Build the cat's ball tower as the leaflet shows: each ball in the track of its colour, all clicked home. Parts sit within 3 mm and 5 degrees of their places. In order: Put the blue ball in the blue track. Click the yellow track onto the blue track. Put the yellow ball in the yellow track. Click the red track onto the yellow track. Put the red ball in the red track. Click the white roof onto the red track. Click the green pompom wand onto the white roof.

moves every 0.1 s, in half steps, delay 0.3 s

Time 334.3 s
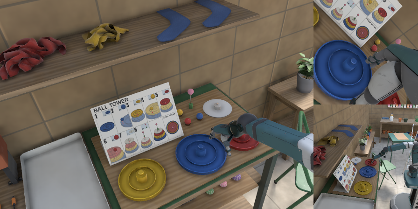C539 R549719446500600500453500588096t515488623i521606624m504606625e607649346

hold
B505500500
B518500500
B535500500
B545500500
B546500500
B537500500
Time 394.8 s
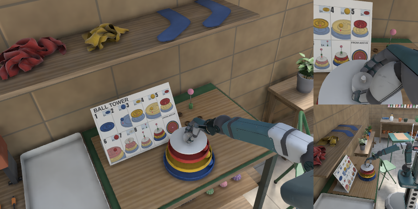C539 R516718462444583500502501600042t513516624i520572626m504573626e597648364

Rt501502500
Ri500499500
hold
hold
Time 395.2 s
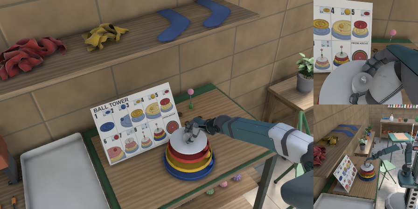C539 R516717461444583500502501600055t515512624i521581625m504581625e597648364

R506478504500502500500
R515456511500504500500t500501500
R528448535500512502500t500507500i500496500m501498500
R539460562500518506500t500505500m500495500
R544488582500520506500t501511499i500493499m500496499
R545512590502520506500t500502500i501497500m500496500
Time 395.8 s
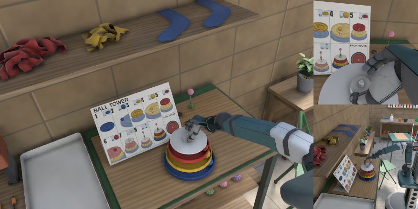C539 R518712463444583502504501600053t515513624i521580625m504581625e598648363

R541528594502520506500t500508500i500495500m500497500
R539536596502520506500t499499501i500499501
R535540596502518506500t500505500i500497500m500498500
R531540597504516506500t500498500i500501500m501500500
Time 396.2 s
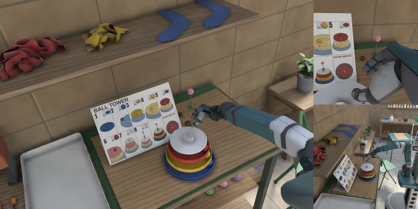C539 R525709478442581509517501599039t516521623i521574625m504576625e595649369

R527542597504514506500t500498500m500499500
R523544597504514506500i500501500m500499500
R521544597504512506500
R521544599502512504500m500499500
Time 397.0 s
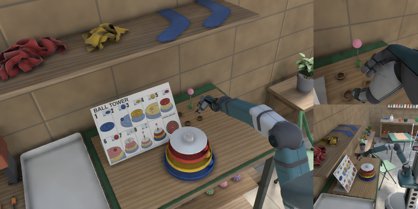C539 R536727521439576524538501593037t515521624i521573625m504573625e586663403

R513544595504508504500
R513542589504508504500
R510534572504506504500
R509526552
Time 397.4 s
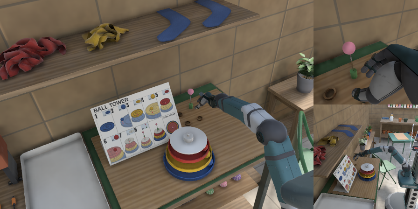C539 R537735538438574528543501590037t515521624i521573625m504573625e584674415

R505514528502502502500
hold
hold
hold
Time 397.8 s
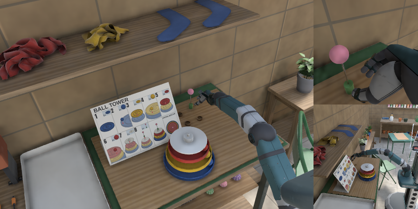C539 R539742554438572532546500589037t515521624i521573625m504573625e583690427

R488512507
R477526513500498500500
R467540518500496500500
R465542520500496500500
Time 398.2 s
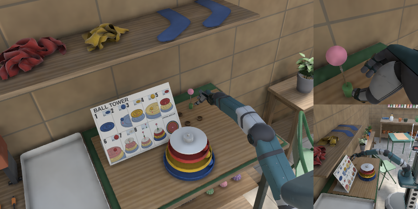C539 R539743555438571533547500588037t515521624i521573625m504573625e583690427

R469536518
R475528513502498500500
R484514505502498500500
hold
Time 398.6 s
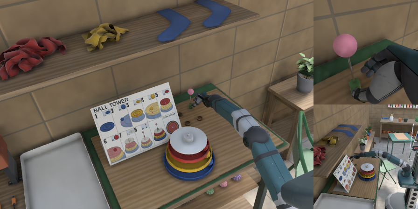C539 R532750559437572531544501590037t515521624i521573625m504573625e579702433

R500500500
Rt500504500i500496500m500495500
hold
Rt500504500i500496500m500495500
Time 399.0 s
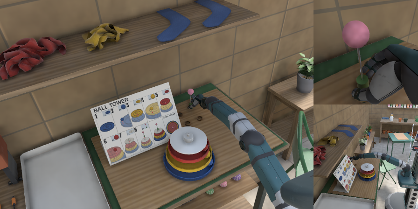C539 R530753560437571530543500590037t515521624i521573625m504573625e578704433

Rt500504500i500496500m500495500
Ri500496500m500495500
Rt500504500i500496500m500495500
Rt500504500i500496500m500495500
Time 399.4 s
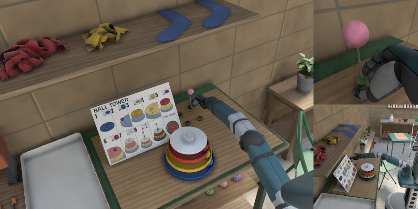C539 R530753560437571531543500590028t515525624i521569625m504567625e578704433

Rt500499500i500496500m500498500
Ri500496500m500501500
Ri500496500
Ri500495500
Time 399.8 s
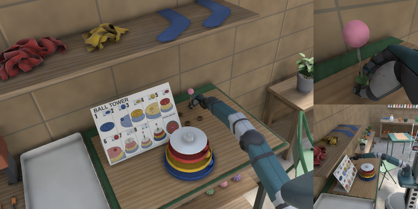C539 R530753560437571531543500590021t515527625i521564625m504563626e578704433

Rt500504499i500499499m500498499
Rt500509499i500497499m500496499
Rt501511498i500496498
Ri500495498m500497499
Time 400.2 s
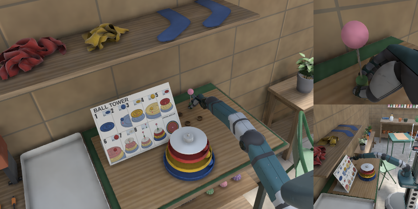C539 R530753560437571531543500590021t515526624i521560626m504563625e578704433

Rt501510498i500493498m500496499
Rt501510497
Rt501511497i499493498m500495498
hold
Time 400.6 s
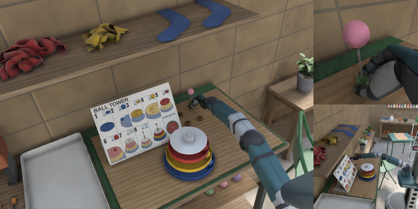C539 R530753560437571530543500590018t515528624i521561625m504562625e578704433

R500496500
R500474500
R500450494
R496434466500498500500
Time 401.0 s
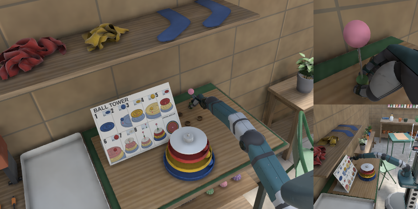C539 R530753560437571530543500590018t515528624i521560625m504561625e578704433

R491432436500496500500
R488438413500494500500i500492497
R487448405498494500500t501513496i500491497
R485454401498494500500t501515496i500491497m501495498
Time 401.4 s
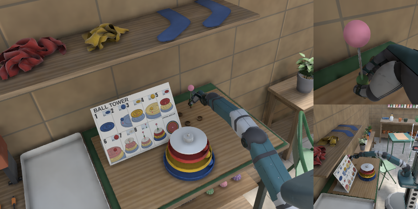C539 R529741553436571530542500591018t516528624i521560625m504561625e579691427

R485454399498492498500t501516496i499491497
R485456399498492498500
R483458397498492498500m500494498
R483458397498490498500
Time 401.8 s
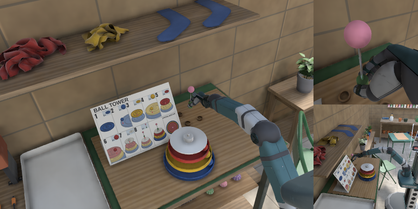C539 R527731533435571527538500592017t515528624i521560625m504561625e582671412

R481458397498490498500
R481458397498490500500
R481458397500490500500
R483458397500488498500
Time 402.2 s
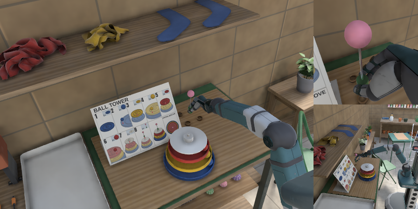C539 R524723514434572523533500594017t515529624i521560625m504561625e584661399

R483458397498488498500
R481460397498488498500
R481460397498486500500
R481462397498486500500
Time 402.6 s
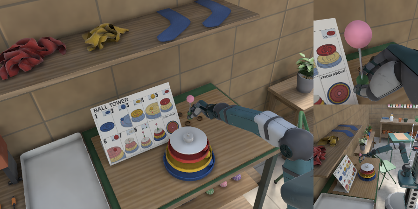C539 R522715493433572519526499596017t515529624i521560625m504561625e589653382

R481468403498486498500
R484482423498488498500
R487496445498492500500
R490502468
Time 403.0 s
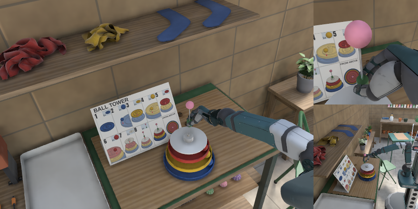C539 R518706469432572512517500599017t515529624i521560625m504561625e598648362

R493502488500498500500t500510497i500493498m500496498
R496500498
hold
hold
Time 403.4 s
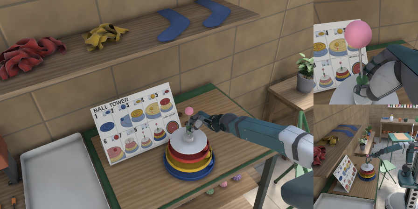C539 R517705462431572509513500599018t515528624i521560625m504561625e601648358

hold
R498512500498498498500
R498524500
R498532500
R500528500
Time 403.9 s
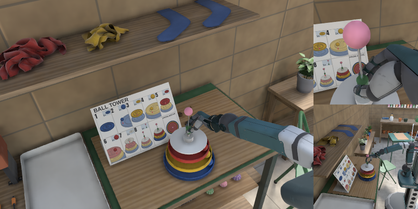C539 R517706462431572509513500599018t515528624i521560625m504561625e601648358

R502516500
R500506500500500500500
Rt500512497m501495499
Rt500514496i499492497m501495498
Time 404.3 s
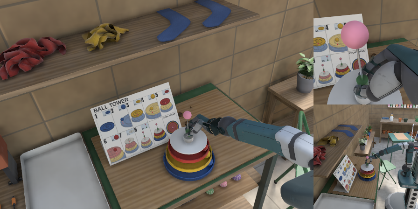C539 R516711462432573508512501599018t515528624i521560625m504561625e600648360

R500504500t501519495i499488496m501493498
R500514500t503531488i499480492m500489495
R500522500t504538483i499476489m500486494
R500522500t504538482i498475488
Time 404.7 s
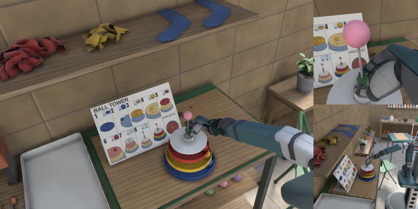C539 R516711461432573508512501599017t515529624i521560625m504561625e600648360

Rm501486494
Rt503538482
hold
R500516500
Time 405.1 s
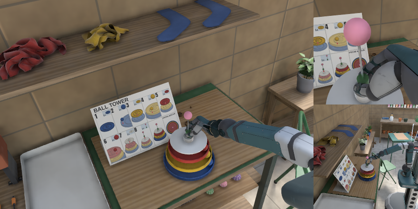C539 R516712461431572509512500599015t517531624i522559625m504561624e600648360

R500506500
R500494500
R500492500
hold
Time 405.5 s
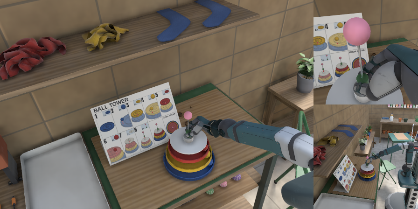C539 R516712461431572509512500599015t517530624i522559625m504561625e600648360

hold
Rt502521493i499487495m500493497
Rt501500500i501500500m500499500
Rt500498500i500502500m500502500
Rt500497500i500504500m500504500
Rt500493500i500510500m500509500
Rt500493500i499511500m501510500
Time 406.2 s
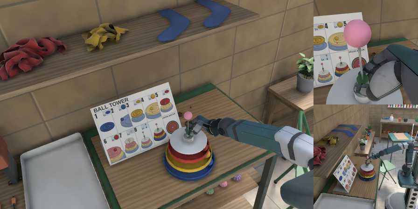C539 R516712461432573508512501599017t516529624i522560625m504561625e600648360

Rt499496500i499507500m500506500
hold
R508492500t499496500i500504500m500503500
R522478497500504500500
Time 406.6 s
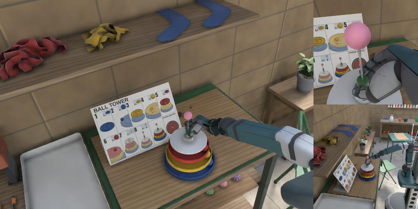C539 R516711461432573508512501599032t516523624i522569625m504570625e600648360

R542462500500508500500t500493500i500507500m500507500
R560450507500512500500
R573446518500516498500t500495500i500505500m500505500
R579448524500518498500
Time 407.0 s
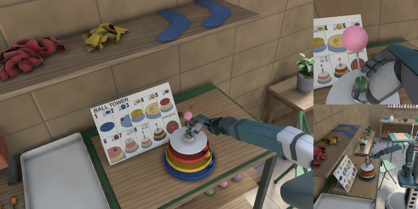C539 R519708461432573509514501599042t515518624i521575625m504575625e602648356

R582452530500520500500t500497500i500503500m500503500
R584452532500520500500
R584452530500520498500t500497500i500503500m500503500
R580454530500520498500
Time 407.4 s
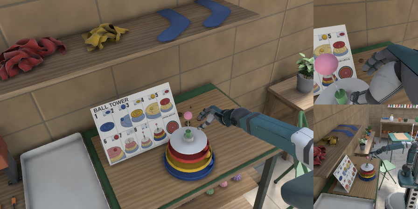C539 R532698464433573516524501597052t515513624i521580625m504580625e605648351

R571460526500518500500i500502500m500502500
R555470521500514500500
R537482514500508498500
R518492507
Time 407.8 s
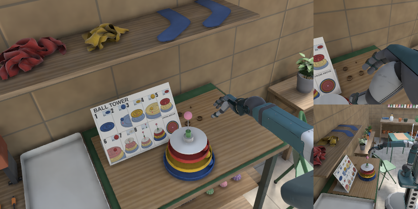C539 R551687471436573526539501592058t515510624i521583625m504583625e605649347

hold
hold
hold
hold
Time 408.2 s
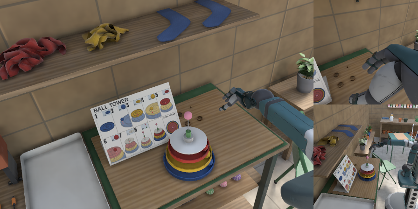C539 R557684474438573529543501590059t515510624i521584625m504584625e605649347

hold
hold
hold
hold
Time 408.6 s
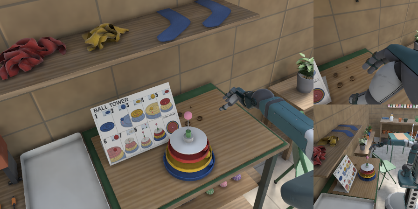C539 R557684474438573529543501590059t515510624i521584625m504584625e605649347

hold
hold
hold
hold
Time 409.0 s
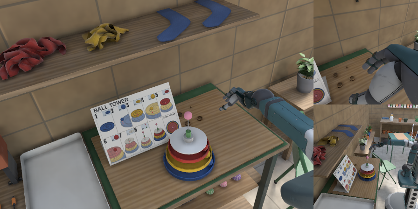C539 R557684474438573529543501590059t515510624i521584625m504584625e605649347

done
